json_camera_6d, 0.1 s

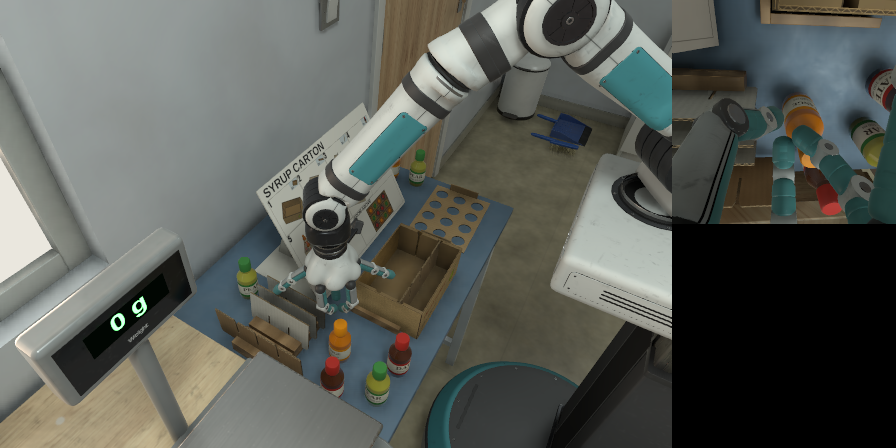R 2 150 934, 8 73 68, 11 67 -73, 12, tips 0 -14 146, 113 -37 129, 9 12 147, -8 11 146, -113 -36 129. Base. Camera 870, 1 -73 -69
{"arm": {"position": [0.002, 0.150, 0.934], "rotation": [0.991, -0.131, 0.028, 0.109, 0.674, -0.730], "gripper": 0.012, "thumb": [0.000, -0.014, 0.146], "index": [0.113, -0.037, 0.129], "middle": [0.009, 0.012, 0.147], "ring": [-0.008, 0.011, 0.146], "little": [-0.113, -0.036, 0.129]}, "base": [0.000, 0.000, 0.000]}

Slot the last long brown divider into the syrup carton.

{"arm": {"position": [-0.028, 0.160, 0.922], "rotation": [0.998, -0.005, -0.068, -0.047, 0.673, -0.738], "gripper": 0.012, "thumb": [0.000, -0.014, 0.146], "index": [0.113, -0.037, 0.129], "middle": [0.009, 0.012, 0.147], "ring": [-0.008, 0.011, 0.147], "little": [-0.112, -0.036, 0.130]}, "base": [0.000, 0.000, 0.000]}
